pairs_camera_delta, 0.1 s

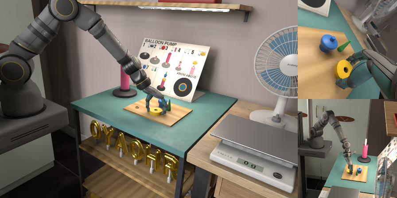R 27 48 935, -5 92 38, 98 13 -17, 54, tips 13 12 104, 18 82 106, 3 73 105. Base. Camera 1300, 5 -92 -38

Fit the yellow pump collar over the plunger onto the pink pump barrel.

grip=-19 thumb thumb_x=+0 thumb_y=+11 thumb_z=-1 index index_x=+0 index_y=-6 index_z=+1 middle middle_x=+1 middle_y=-8 middle_z=-1 | base forward=+0 left=+0 turn_left=+0.0
